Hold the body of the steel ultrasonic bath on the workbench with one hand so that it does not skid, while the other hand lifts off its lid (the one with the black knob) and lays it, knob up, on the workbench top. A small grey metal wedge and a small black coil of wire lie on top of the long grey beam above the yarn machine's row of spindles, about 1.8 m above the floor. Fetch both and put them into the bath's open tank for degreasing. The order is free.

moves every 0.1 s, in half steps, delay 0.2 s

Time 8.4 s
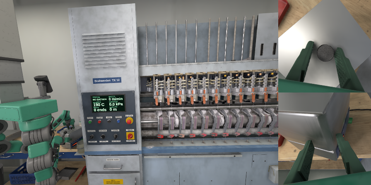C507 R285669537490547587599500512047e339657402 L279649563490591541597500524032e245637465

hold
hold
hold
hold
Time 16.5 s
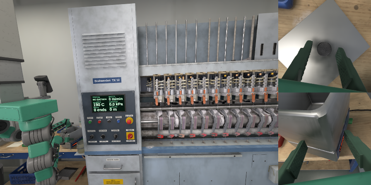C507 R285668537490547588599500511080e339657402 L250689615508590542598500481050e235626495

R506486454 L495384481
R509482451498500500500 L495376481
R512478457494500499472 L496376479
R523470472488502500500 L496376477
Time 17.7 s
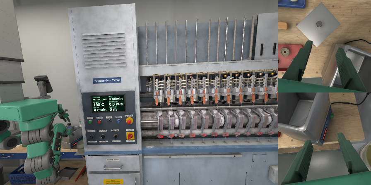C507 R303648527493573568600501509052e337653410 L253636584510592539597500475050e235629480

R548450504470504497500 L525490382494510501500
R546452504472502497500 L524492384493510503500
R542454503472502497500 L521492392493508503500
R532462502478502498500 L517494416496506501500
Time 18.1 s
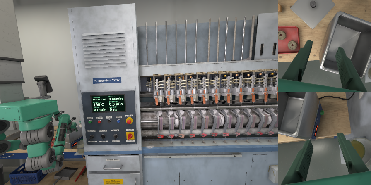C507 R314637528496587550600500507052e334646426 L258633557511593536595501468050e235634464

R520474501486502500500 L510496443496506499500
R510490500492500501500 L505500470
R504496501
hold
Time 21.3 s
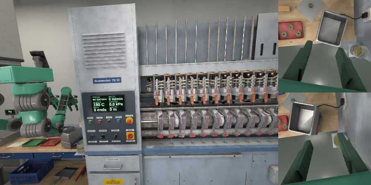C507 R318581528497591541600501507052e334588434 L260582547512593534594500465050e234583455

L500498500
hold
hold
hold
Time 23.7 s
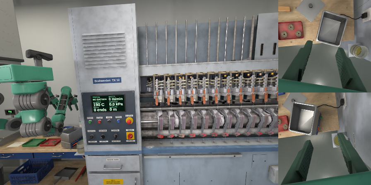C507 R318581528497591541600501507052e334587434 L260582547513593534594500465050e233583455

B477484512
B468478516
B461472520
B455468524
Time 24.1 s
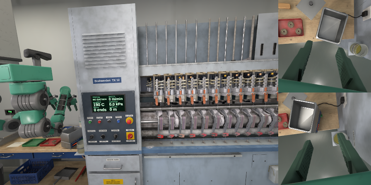C507 R317581521496591541600501509052e337587425 L259582538512593534595500468050e236583443

B450464527
B447462528
B446461528
R500500500 B446462528
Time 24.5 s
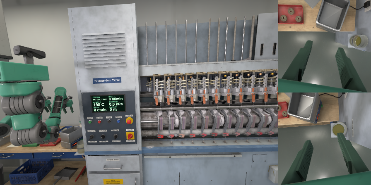C507 R318581500493591540599501516052e345587405 L259582513509593535597500475050e243583415

B447463528
B450464527
B454467524
B460472520
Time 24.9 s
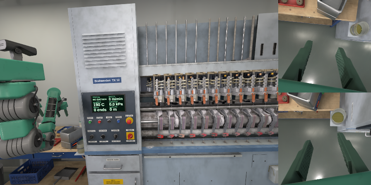C507 R321581476489591540597501525052e355587384 L261582484506593535599500483050e253583385

B468478517
B477484513
B485490508
B494496503
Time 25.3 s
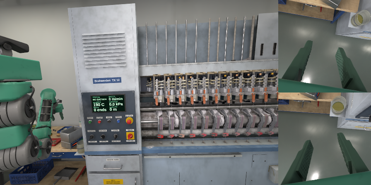C507 R324581459487591539595500530052e362587371 L263582464504593536599500489050e260583367

B499498500
B501495500
B500491500
B500487500
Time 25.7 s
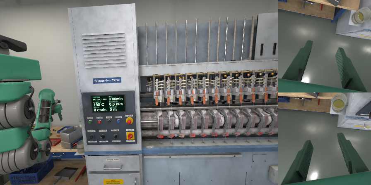C507 R325581457487591539595501531052e364587370 L264582461504593536599500490050e262583365

B500484500
B500481500
B499477500
B499473500
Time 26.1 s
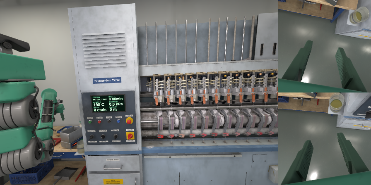C507 R330581457487591539595501531052e371587370 L270582461504593536599500490050e268583365

B500470500
B500467500
B500464501
B500461501
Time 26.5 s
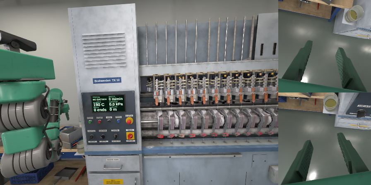C507 R344581456487591539595501531052e383587369 L284582460504593536599500490050e281583364

B500458500
B500454500
B500452500
B500448500
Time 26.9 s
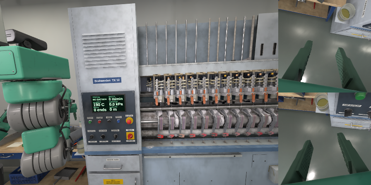C507 R360581456487591539595500531052e401587369 L299582459504593536599500490050e299583364

B500446500
B500444500
B500442500
B500439501
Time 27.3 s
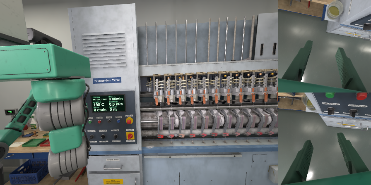C507 R382581455487591539595500531052e424587368 L322582459504593536599500490050e322583363

B500437501
B500434500
B500433500
B500432500
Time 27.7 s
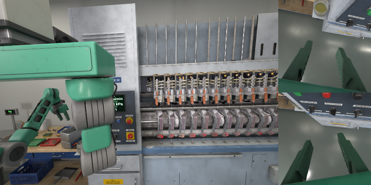C507 R408581454486591539595501532052e451587367 L348582458504593536599500490050e349583362

B500430501
B500427500
B500426500
B500426500
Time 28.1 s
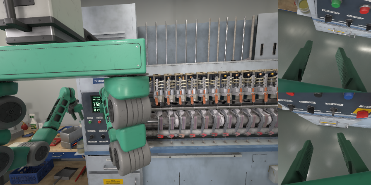C507 R438581453487591539595501532052e482587366 L378582457504593536599500490050e379583361

B500425501
B500425501
B500423500
B500424500
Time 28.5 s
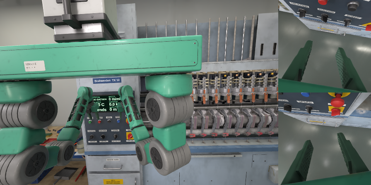C507 R470581453486591539595501532052e514587366 L410582456504593536600500490050e412583360

B500424500
B500423501
B500423500
B500422500
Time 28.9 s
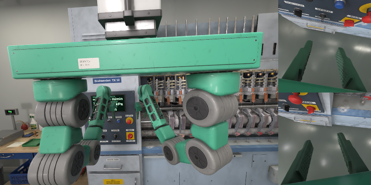C507 R504581452487591539595500532052e547587365 L443582455504593536600500490050e445583359

B500424500
B501425501
B501425501
B500426500
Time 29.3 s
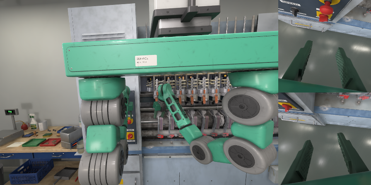C507 R536581451486591539595501532052e580587364 L476582454503593536600500490050e478583358

B499428500
B500428500
B500429500
B500431500
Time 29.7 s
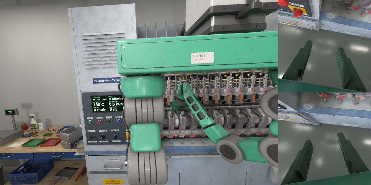C507 R572581450486591539595501532052e612587363 L512582453504593536600500490050e510583358

B500432501
B500433501
B500437500
B500438500
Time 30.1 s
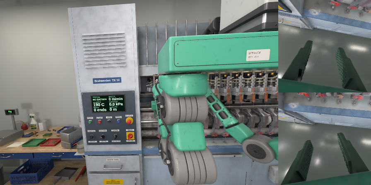C507 R598581449486591539595500532052e641587363 L538582453504593536600500490050e539583357

B500441500
B500443500
B500445500
B500449501
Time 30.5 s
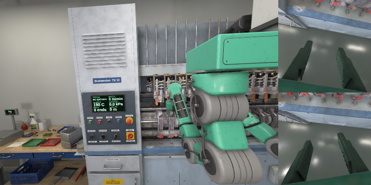C507 R624581449486591539595501532052e667587362 L564582452503593536600500490050e565583356

B500452501
B500454500
B500457500
B500459500
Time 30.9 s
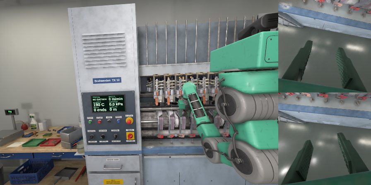C507 R646581448486591539595501532052e688587362 L586582451503593536600500491050e586583356

B500463500
B500467500
B500469500
B500473500
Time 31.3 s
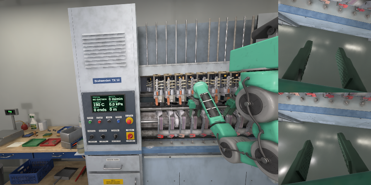C507 R663581448486591539595501532052e704587361 L602582451503593536600500491050e602583355

B500476500
B500480500
B500484500
B500487500
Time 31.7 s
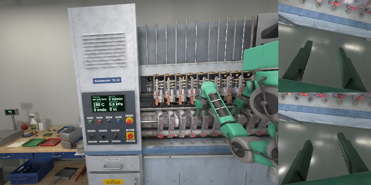C507 R674581448486591539595501532052e715587361 L614582451503593536600500491050e613583355

B500491500
B500494500
hold
hold
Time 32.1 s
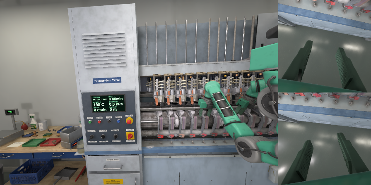C507 R679581448486591539595501532052e719587361 L619582451503593536600500491050e617583355

hold
hold
hold
R513486506504502499500 L503484506504500499500
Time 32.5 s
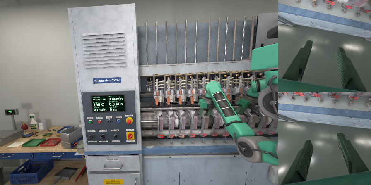C507 R679581448486591539595501532052e719587361 L619582451503593536600500491050e617583355

R528468511508504499500 L508464513510500500500
R551440524514508500500 L517430526518498501500
R570420530520510499500 L524406532526498499500
R586404538524512500500 L527388540530498499500
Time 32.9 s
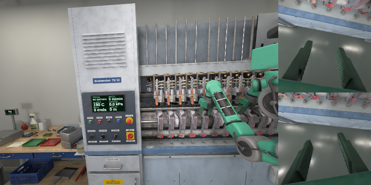C507 R685575450488589544596499530052e720586362 L621575453503591542600501491050e618581357

R590398537526512499500 L527384540532498498500
R592394539526512497500 L528380542533496500500
R592396537526512497500 L528378542533496500500
R592394539526514497500 L529378540532498498500
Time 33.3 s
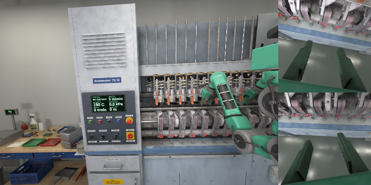C507 R700557457492581558597494522052e724581367 L626554460503581558600502493050e620577366

R590394537526514497500 L526376534530498499500
R579390533524512500500 L523376524526498499500
R563386525522510500500 L519376513522498498500
R535374516521508502500 L515374504518500499500
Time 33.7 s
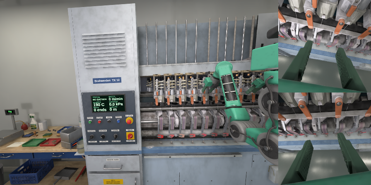C507 R719536464499570572599490512052e728574376 L631529468502567574600503495050e624568376

R509368507517506503500 L512376498514500500500
R494362499517506505500 L511374496514500498500
R487364496515506505500 L511376496514498498500
R485360495516504507500 L511374496514498498500
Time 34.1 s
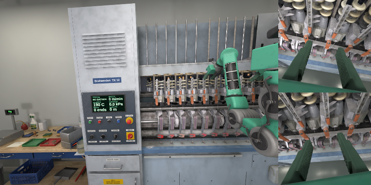C507 R725507467501559581600491505052e728559385 L634501468502557582600502496050e627553384

R487360496515504505500 L513374496514500498500
R487360496515504505500 L511376496514500498500
R485364496515504505500 L511378496514500500500
R487364496516504507500 L511380496514498500500
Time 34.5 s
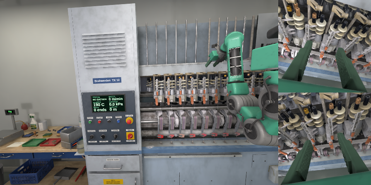C507 R722482466502551586600495501052e724539391 L637478468502550587600501497050e630535389

R489376496515504505500 L511388494512498498500
R491402495511502504500 L508412497510500498500
R493436497509500503500 L504442497
R496470499504500501500 L504474499504500499500
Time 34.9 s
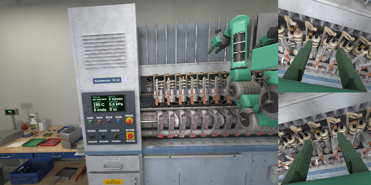C507 R719453465502542591600499498052e721520393 L639453467502542591600500498050e633519390

R498490500
hold
hold
hold
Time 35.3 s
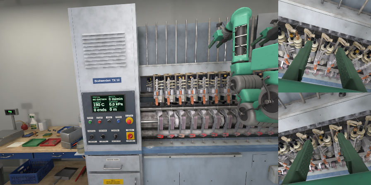C507 R719449465502541591600500498052e721517394 L639450467502541591600500498050e633516391

hold
hold
L502500498
hold
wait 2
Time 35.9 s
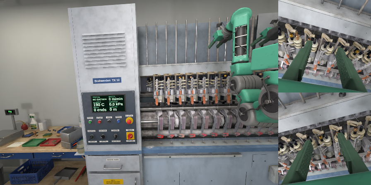C507 R719449465502541591600500498052e721517394 L639450466502541591600500498050e633517391

B502498500
B507492499
B514483498
B521475497
B528467496
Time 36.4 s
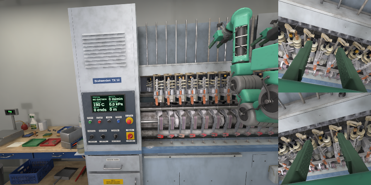C507 R721450467502541591600500498052e724517396 L642450468502541591600500498050e637517393

B534460495
B539454494
B541452494
B542450494
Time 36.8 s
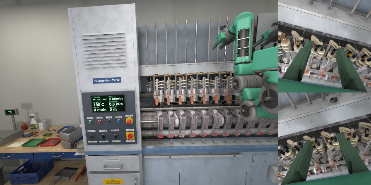C507 R739449479503541591600500496052e742517409 L659450481503541591600500497050e655517408

B543449494
B542450494
B539454494
B535458495
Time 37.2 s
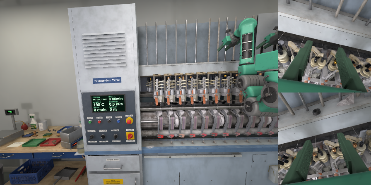C507 R766449497505541591600500494052e766517426 L687450501505541591600500495050e678517426

B530464495
B524472496
B517480498
B510488499
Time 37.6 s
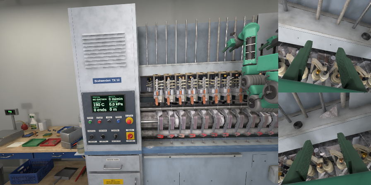C507 R784449508506541591600500493052e783517437 L704450513506541591600500493050e696517439

hold
hold
hold
hold
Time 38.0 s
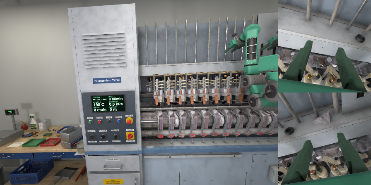C507 R789449511507541591600500493052e787517440 L709450516506541591600500493050e699517441

hold
R500502510498502500537 L514500509496502501500
R499504521494504501500 L531502520492506502500
R497508540490506502500 L557504536488512503500
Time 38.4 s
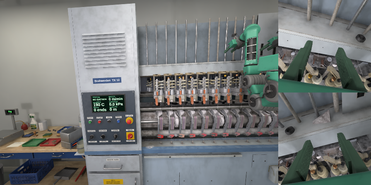C507 R788450511507541591600500492052e786517440 L710450517507541591600500492050e699516441

R496512554488508503500 L577504548484518502500
R497516566484508502500 L593504557480520503500
R497514568484510502500 L598504560478522503500
R497514568484510502500 L600506561478522503500
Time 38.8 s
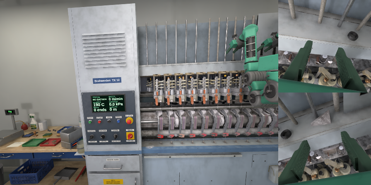C507 R788452522511549586599500487076e785512442 L724450526515551584598500482050e703507443

R495516567484510504500 L593506559480520503500
R496514564484510504500 L583512557482518504500
R496512563486510503500 L574522555486518503500
R497510550490506500500 L551528544493512504500
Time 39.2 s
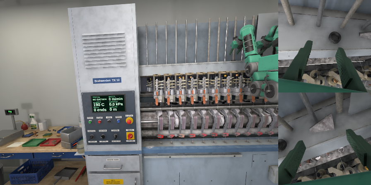C507 R787455537517561578598500479089e785502444 L745453539525565571594500467050e706490444

R497506533492504502500 L527528529498506502500
R500502516 L512516516
hold
hold
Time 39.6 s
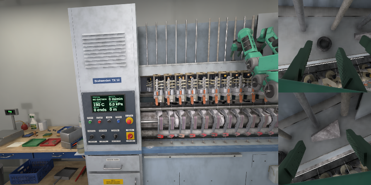C507 R786456543518565574597500476089e785494444 L750457545527567569593500463050e708486445

hold
hold
R501506506 L501506504
R503512512 L504512509500502500500
R505520521 L506522517
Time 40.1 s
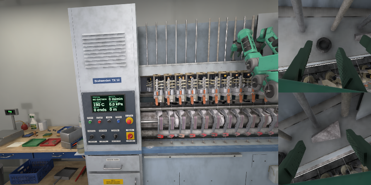C507 R787457544518564575597500476089e785494444 L750457545527567569593500463050e708487445

R506524527 L509528523
R507530531500500498500 L510532524
R506528527 L512528524
R505522523 L508522519
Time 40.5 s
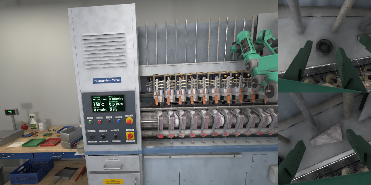C507 R788461548518564574597500476089e786497446 L752462548528567569593500462050e708490447

R504516518 L506516515
R502510510 L504508507
L501504504
R501506504500502500500
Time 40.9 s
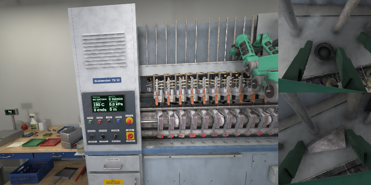C507 R788465552518564574597500476089e786498447 L753466552528567569593500462050e709491448

L500502502500500498503
L500502502500500500503
R500504502500500500460 L500502500500500500460
R500504502500500500490 L500502500500500500460
